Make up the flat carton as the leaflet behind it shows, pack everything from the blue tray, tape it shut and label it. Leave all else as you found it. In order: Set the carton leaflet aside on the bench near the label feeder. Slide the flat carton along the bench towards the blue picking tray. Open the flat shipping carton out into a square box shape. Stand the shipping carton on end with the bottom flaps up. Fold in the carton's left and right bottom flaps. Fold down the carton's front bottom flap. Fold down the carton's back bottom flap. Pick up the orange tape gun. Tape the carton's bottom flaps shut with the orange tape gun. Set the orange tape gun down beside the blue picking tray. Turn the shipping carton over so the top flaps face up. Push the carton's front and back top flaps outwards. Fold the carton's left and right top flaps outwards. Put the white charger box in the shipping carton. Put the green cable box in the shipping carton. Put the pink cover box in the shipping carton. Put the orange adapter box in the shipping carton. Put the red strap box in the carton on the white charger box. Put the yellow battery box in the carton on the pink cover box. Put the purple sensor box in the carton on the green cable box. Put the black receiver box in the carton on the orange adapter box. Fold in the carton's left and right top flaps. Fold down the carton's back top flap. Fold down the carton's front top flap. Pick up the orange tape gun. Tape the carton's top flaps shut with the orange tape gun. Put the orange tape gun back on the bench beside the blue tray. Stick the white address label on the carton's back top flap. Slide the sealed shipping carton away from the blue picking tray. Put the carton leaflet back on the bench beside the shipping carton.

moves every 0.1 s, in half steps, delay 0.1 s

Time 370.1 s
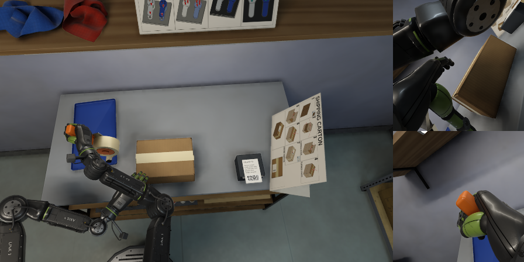C564 R374725363409523533527473592000t515560605i520537572m506540565r490533563l483525573e468763295 L434780323518560578431564467096t515530612i521377613m504376614r487376610l471380590e339736289

R500500498500500502500e500502500 L442492516524500529500
Re500504498 L443490514524500529500
R500498500498500502500e500504498 L443492514524500529500
R500498500e500504498 L448490516524500529500
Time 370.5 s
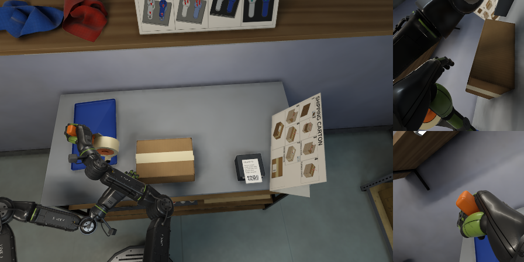C564 R374725363408520533528474592000t515560605i520537572m505540565r490533563l483525573e467765294 L422778327508549587419555477096t515530612i521377613m504376614r487376610l471380590e332728285

R500500498500500500500e500500500 L454488515524500527500
R502498498500500500500e504500499 L464486513524502527500
R502502498e504500499 L471484512524500529500e480492491
R502502498e502500500 L477482511524500529500e481502493
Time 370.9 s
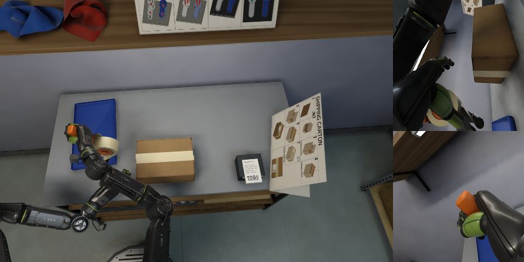C564 R374726364407518533528474592000t515560605i520537572m505540565r490533563l483525573e467767294 L413775331500532595409540486096t515530612i521377613m504376614r487376610l471380590e328724283

Re502498500 L481480511524500529500e479506493
R499500496 L481480511524500529500e485506494
R501500496 L481480511524500527500e479504493
R501502496 L483480510524500527500e479504493
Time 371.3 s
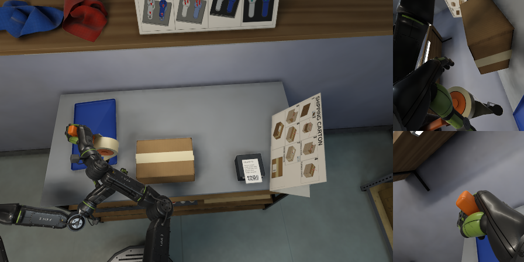C564 R374727364407518533528475592000t515560605i520537572m505540565r490533563l483525573e467767294 L408770334495512599402519492096t515530612i521377613m504376614r487376610l471380590e324725281

R502502498 L484480512524500529500e479512493
L487484510519500522500e483510494
L492492503510500511500e492506497
hold
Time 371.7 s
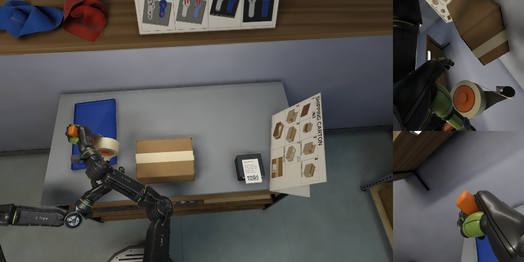C564 R374727364407518533528475592000t515560605i520537572m505540565r490533563l483525573e467768294 L406767336494500600400507494096t515530612i521377613m504376614r487376610l471380590e320726280

hold
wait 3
R501496496 L506498497
R501494494
hold
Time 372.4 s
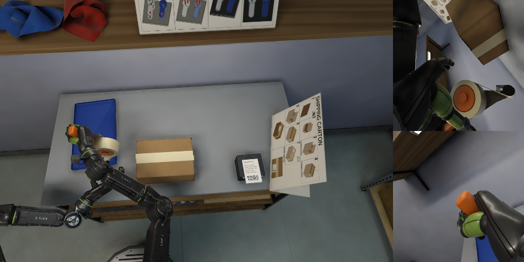C564 R374727363407518533528474592000t515560605i520537572m505540565r490533563l483525573e467768294 L406767336494500600400507494096t515530612i521377613m504376614r487376610l471380590e321726280

hold
hold
L495482525498502500500t500496503i500504503m500504503r500504503l501503503
L493470549498504502500
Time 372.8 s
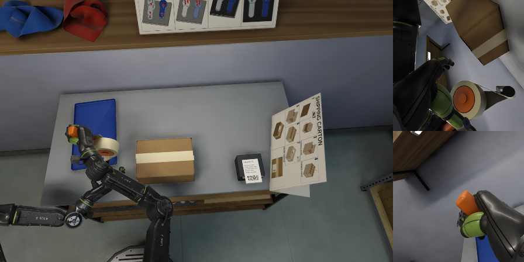C564 R374727363407518533528474592000t515560605i520537572m505540565r490533563l483525573e467768294 L406766338494500600400506494096t515530613i521377614m504377615r487377611l471381590e320725279

L491470554498504502500t500498502i500503502m500501501
L493480548498502502500t500491504i500507503m500503501e497486494
L496488543t500499500i500502501m500502501e506492501
L501496538t500494503i500505503m500504502
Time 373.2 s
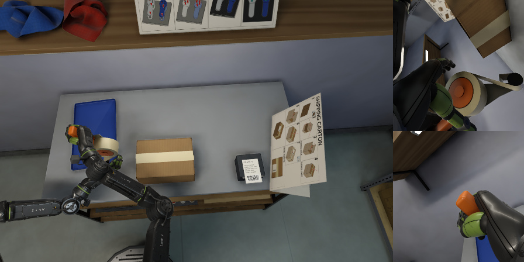C564 R374727363407518533528474592000t515560605i520537572m505540565r490533563l483525573e467768294 L404761351496501600400505496096t515523616i521384617m504381617r487380613l472383593e319723278

L501498536t500503498i500497498m500499500
L501498532
L501498518m500498499
hold
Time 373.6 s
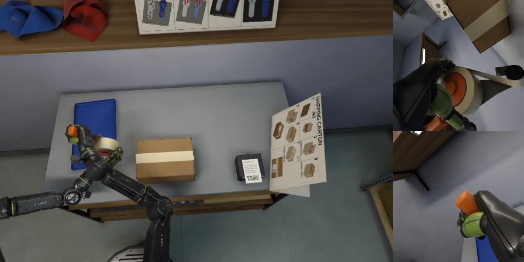C564 R374727363407518533528475592000t515560605i520537572m505540565r490533563l483525573e467768294 L404762357496501600400505496096t515525615i521381616m504380617r487380613l472383593e321725279

Lt500501500
hold
Lt500498502i500503503m500505504r500504503l500505504
Lt500495503
Li500504503m500506504r500504503l500505504
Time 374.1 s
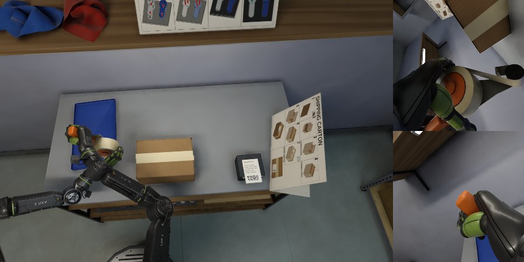C564 R374727363407518533528474592000t515560605i520537572m505540565r490533563l483525573e467768294 L404762357496501600400505496096t515525616i521382617m504382619r487382614l472386595e320725279

Li500506504m500506504r500505503l500505504
Li500506504m500506503r500505503l500505504
Lt500498501i500501500m500506503r500505503l500505504
Lt500498501i500500499m500507502r500504503l500506504
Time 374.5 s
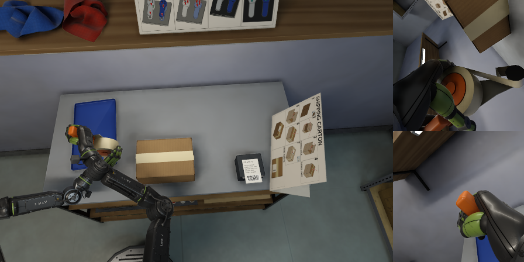C564 R373727363407517533528474592000t515560605i520537572m506540565r490533563l483525573e467768294 L404762356496501600400505496096t515520618i521386620m504389623r488388618l472392600e321725279

R504498497 L500496500500500500500t500497502m500501500r500504503l500505503
Lt500496503r500505502l500504503
Lt500496503r500506501
Lt500495503i500499500r500506500
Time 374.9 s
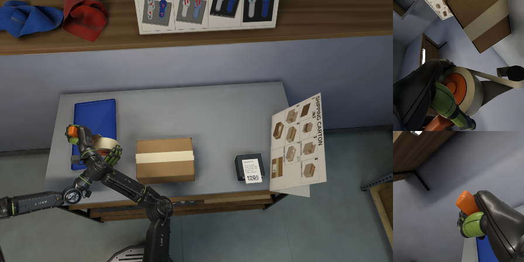C564 R374727363407517533528474592000t515560605i520537572m505540565r490533563l483525573e467768294 L404762357496502600400505496096t515516621i521386619m504389623r488393621l472399604e321725279

Lr500500501l500501501
Lt500483504i499506502m500505501r500499501l500496497
Lt501468506i499514505m500510502r500500501
Lt501459504i499519505m500514502r500508502l500497499
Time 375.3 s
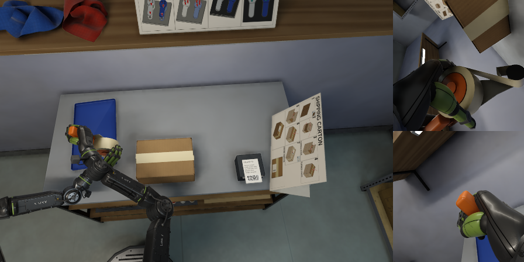C564 R374727363407517533528474592000t515560605i520537572m505540565r490533563l483525573e467768294 L404762357496502600400505496096t516509624i521388620m504389623r487391621l472397603e321724279

Lt500465503m500516502r501511502l500497499
Lt499468502m500517502
Ll501500500
Lt498468502r501509502l500503502
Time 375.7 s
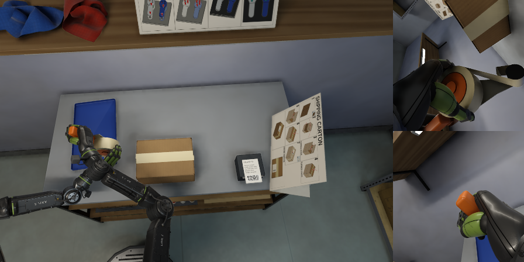C564 R374727363407518533528474592000t515560605i520537572m505540565r490533563l483525573e468768294 L404762357496502600400505496096t516507624i521390620m504389623r487393621l472395602e321724279

hold
Lt498468502l499499500
R502496498500500500500t503511493m500500499r501501498
Rt501505497i500499500r500501499l501500500
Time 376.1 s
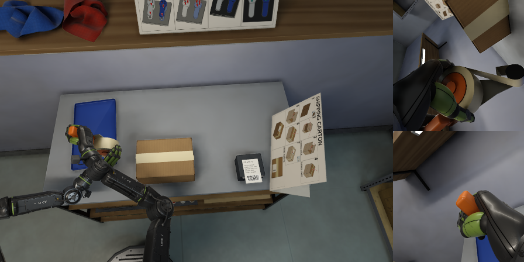C564 R374727363407517533528474592000t515560605i520537572m505540566r490533563l483525573e468768294 L404762357496502600400505496096t515508624i521390620m504389623r487393621l472397603e320725279

Rt500499500i500501500m500501500r499500500l499501501
R501498496t500498501i500502502m500502501r499501501
Rt500498501l498502502
Rt498475514i501515536m499517538r499518538l494528531 Lt497468502i500514504m501517502
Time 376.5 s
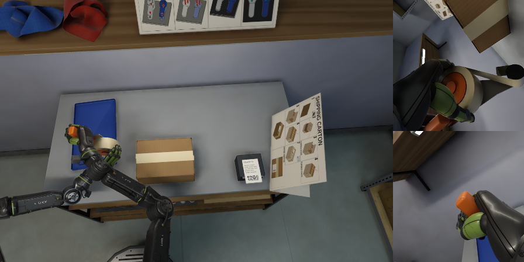C564 R374727363407517533528474592000t515554608i520539574m505540568r490534565l481526574e468768294 L404762357496502600400505496096t515508624i521390620m504389623r487393621l472397603e320725279

Rt498446518i501540552m499547556r497559556l493569532
Rt500427507i502569542m499567549r497569550l493588511 Lr501507502
Rt503436494i499566513m499549523r499551522l498552499
Rt503476496i499531499m500520503r500519502l499514495
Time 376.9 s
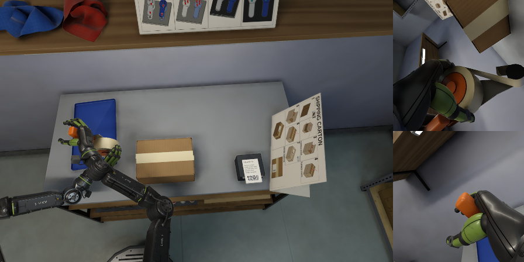C564 R374727363407517533528474592096t515479619i521608623m504600625r487598623l473606601e468768294 L404762357496502600400505496096t516508624i521390620m504390624r487393621l472397603e320725279

Rt501501501i499503500m500506501r500508499l499497502 Lt496468502r501510502
Rt500511505i500495502m500505500r500508499
Lt495468502r501508502
Rm500503500 Lr501506502
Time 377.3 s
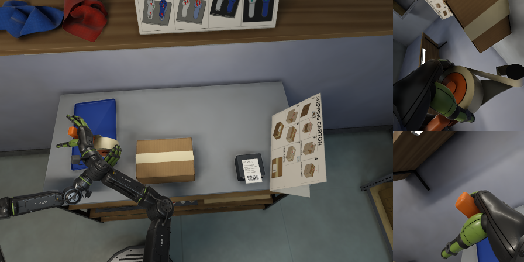C564 R374727363407518533528474593096t515487623i521605624m504605625r488606622l472603603e468768294 L404762357496501600400505496096t515508624i521391620m504390624r487393621l472397603e320725279

hold
Rr500501500 Lr501508502
Lt495468502i499513504r501511503
hold
R504496497 Lr501509502
R525494492501502504500e520502499 Lt494468502r501510502
R555490488501504510500
R576488483501502510500
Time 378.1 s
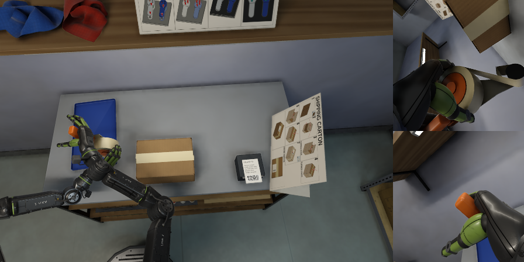C564 R379726362407514534530475592096t515487623i521605624m504606625r487607622l472603603e472770293 L404762357496502600400505496096t515508623i521391621m505390624r487393621l472397603e320725279

R588484477501500506500
R597484470e586502482
R596484468e590496477
R563488477e558494484
